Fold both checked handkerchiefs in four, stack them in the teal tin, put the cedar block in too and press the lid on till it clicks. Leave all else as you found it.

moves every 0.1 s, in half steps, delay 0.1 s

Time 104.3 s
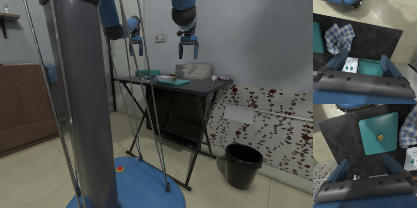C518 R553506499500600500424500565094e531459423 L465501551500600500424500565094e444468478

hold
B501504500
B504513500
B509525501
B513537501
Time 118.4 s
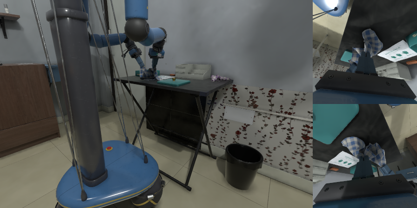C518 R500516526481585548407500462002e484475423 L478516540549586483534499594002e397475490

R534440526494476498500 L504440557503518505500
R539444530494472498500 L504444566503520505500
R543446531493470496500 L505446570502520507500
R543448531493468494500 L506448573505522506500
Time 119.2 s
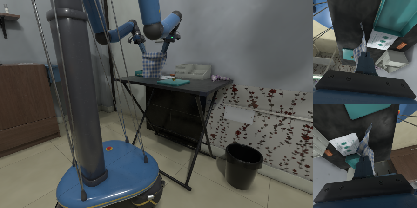C518 R517494538468590530431500428002e499470453 L480494568540589479559492580002e416472517

R516478509497490497500 L499478527512508495500
R510492501497496497500 L496490513
R507498496 L496498507
L494500505502498501500
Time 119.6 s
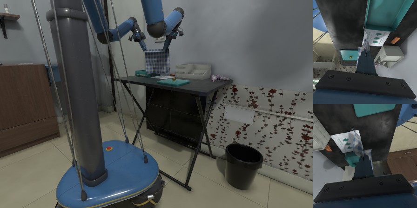C518 R519489541467590527437500423002e503467460 L481490573542589482564485576002e418470521

hold
hold
hold
hold
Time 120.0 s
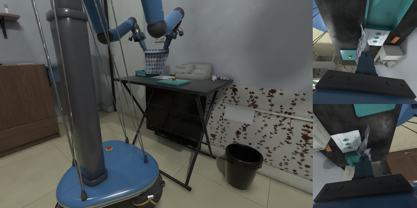C518 R519489541467590527437500423002e503467460 L481489573543588482564484576002e418470521

hold
hold
hold
hold
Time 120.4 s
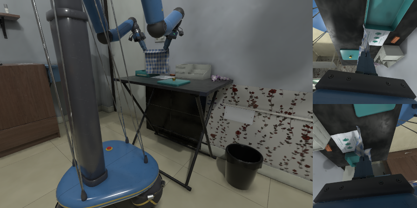C518 R520489541467590527437500423002e503467460 L481489573543588482564484576002e418470521

hold
hold
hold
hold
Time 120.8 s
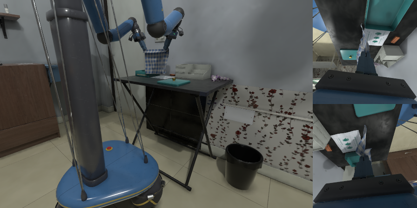C518 R519489541467590527437500423002e503467460 L481489573543588482564484576002e418470521

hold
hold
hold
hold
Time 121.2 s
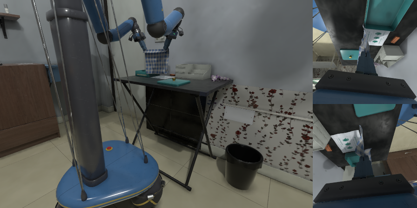C518 R519489541467590527437500423002e503467460 L481489573543588482564484576002e418470521

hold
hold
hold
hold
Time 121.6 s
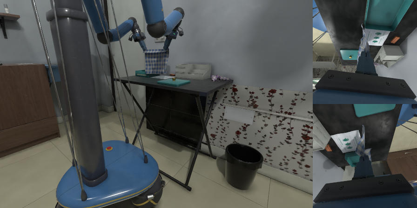C518 R519489541467590527437500423002e503467460 L481489573543588482564484576002e418470521

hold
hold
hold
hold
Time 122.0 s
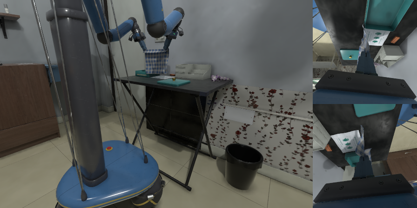C518 R519489541467590527437500423002e503467460 L481489573543588482564484576002e418470521

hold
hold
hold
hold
R498514493 L495514496498498506500
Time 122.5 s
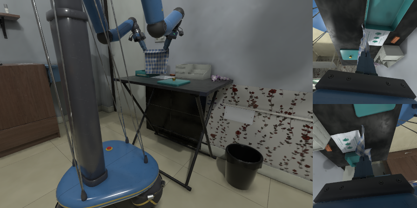C518 R519489541467590527437500423002e503467460 L481489573543588482564484576002e418470521

R491528489498500499500 L493528488495498509500
R481550480 L486550477490498514500
R473572469499502498500 L476570468486498519500
R466580459 L468578460489498516500
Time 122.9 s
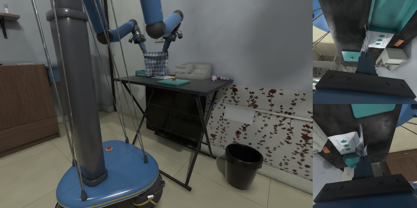C518 R517495539466590526437499422002e501468457 L480496570539590478564491576002e417471519

R460580451 L461580454
R455578446 L455578447499500502500
R454574443 L451572444499500502500
R456568444 L453566445
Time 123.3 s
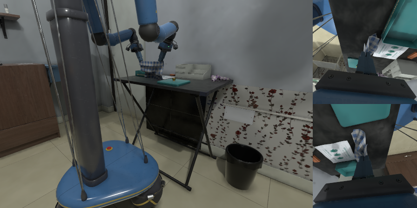C518 R507515528468591526436500423002e491474439 L470515559532591473564500577002e408474505

R456562444 L453560445
R453556441 L452554442
R449552438 L451550440
R454548443 L453548445
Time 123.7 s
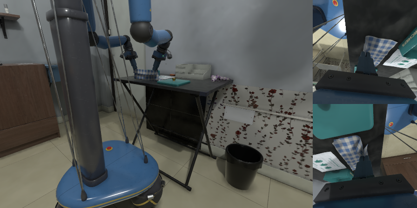C518 R497528515468591526436500423002e484475424 L460528546532591473564500577002e399475491

R464546452 L461546455
R477548471 L476546474
R491548489500500500510 L492546491500500500505
R499540498500500500506 L498540499
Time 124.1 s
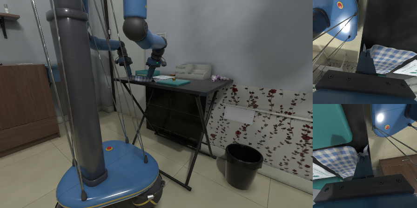C518 R490537507468591527436500423002e482474417 L453537538532591474564500577002e396474484

R501530498500500500522 L498530499500500500522
R496516493 L493516494
R489504487500500500531 L491504487502500501525
R485500481 L485502481
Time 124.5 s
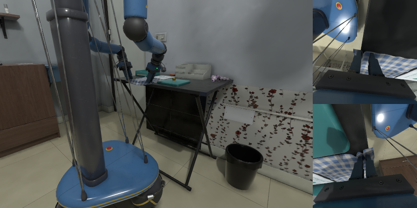C518 R490544506467591527436500423011e482474417 L453544537533591473564500577024e396474484

R483500480500500500540 L483500479500500500512
R484500483500500500535 L485500481
R486500483 L486500483
R491498489 L489498487
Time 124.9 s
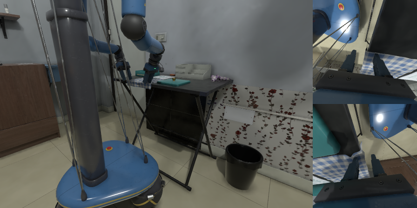C518 R486544502468591527436500423044e480474413 L449544533533591474564499577050e394473479

R492490491 L493490490
R495462494 L497462495
R500436500 L502436501499500502500
R507430510495500494500 L508430509503500505500
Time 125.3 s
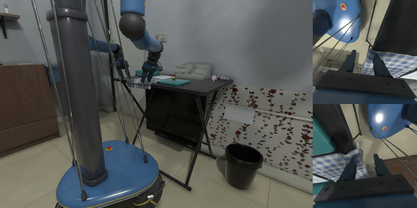C518 R485540500468591527436500423050e480473409 L447540531533591474564499577050e392472476

R516434523491500489496 L519434520507500510496
R530440546483500480500 L538440540515500519500
R546444565477500472493 L554444557523500528493
R554448574473500469500 L560448565526500532500
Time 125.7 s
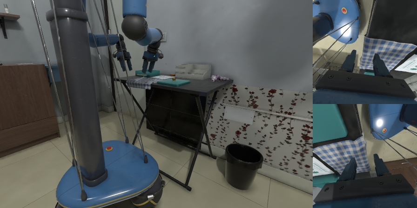C518 R488526505476595520436500423050e483474416 L452526536524595480564500577050e392473482

R550450571473500469500 L559450563524500532492
R537460552480500476500 L545460546519500522500
R521474529490500485500 L526474526511500513500
R507486510496500493500 L510486509505500506500
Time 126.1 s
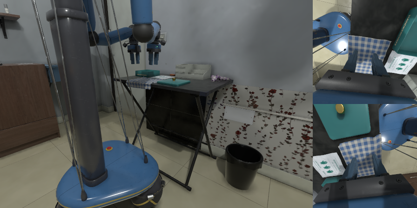C518 R499515520497600502436500423043e488474441 L464515549503600498564500577042e404475498

hold
hold
L500502500500500500500
hold
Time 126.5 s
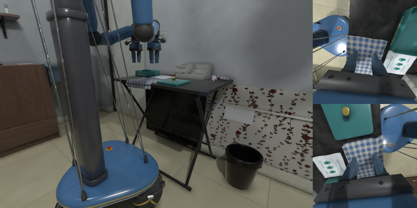C518 R500513521500600500436500423043e488473444 L465513550500600500564500577042e406475499

hold
R500500500
R500500500 L498500501
hold
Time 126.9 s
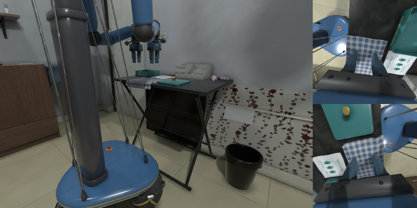C518 R500514521500600500436500423043e488473444 L466514550500600500564500577042e406475500

L500500500
hold
hold
R501512498 L498512499
R502530494 L496530499
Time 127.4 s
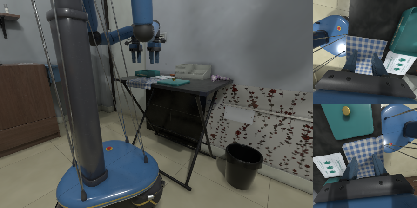C518 R500514522500600500436500423043e488473444 L465514550500600500564500577042e406475500

R504556487 L492556498
R507578483 L490578497
R507588483 L490586497
R504582487 L492580498
